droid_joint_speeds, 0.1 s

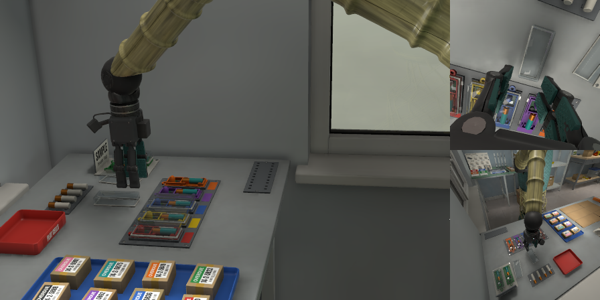R joints 121 0 -16 75 17 -49 150, 896 -360 74, -1 0 -100, 18 -98 0, 49. Torso joints 509. Base. Camera 188 883 655, 34 -87 -35, -94 -35 -4

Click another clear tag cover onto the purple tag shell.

[-0.29, 0.03, -0.02, -0.50, 0.01, -0.20, 0.07, 0.56, 0.001, 0.000, 0.000, 0.00]
